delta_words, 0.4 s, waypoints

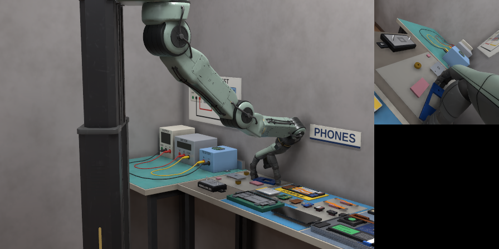R 324 561 2101, 1 100 5, -71 -3 70, 99, tips 19 -6 149, 30 112 151, 8 112 150, -13 49 70. Base. Camera 578, 0 16 99, 100 1 0

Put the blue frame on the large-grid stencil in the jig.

R left 2 up 5 tipaway 0 close 23t501524502i500492501m500491500r499503497 B500500500
